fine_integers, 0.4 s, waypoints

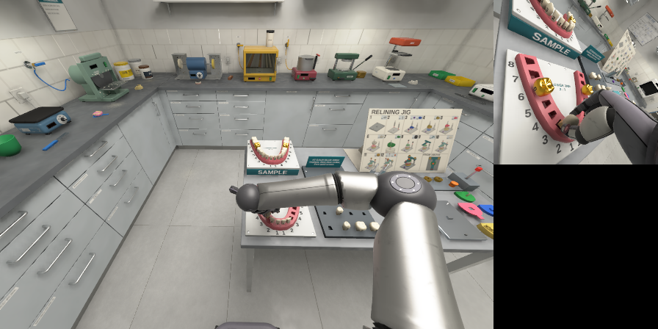R 455 -72 47, 0 0 -100, 60 -80 0, 8, tips 13 24 104, 13 53 105, 5 37 53, -8 36 46. Base. Camera 135 0 566, 74 1 -67, 2 -100 0
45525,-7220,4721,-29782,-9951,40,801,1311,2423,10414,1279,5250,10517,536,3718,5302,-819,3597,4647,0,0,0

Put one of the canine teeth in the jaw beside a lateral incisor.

45466,-7170,2688,-29784,-9956,48,0,1404,3711,10045,1503,3913,10071,530,3676,5330,-816,3554,4681,3,-4,-1
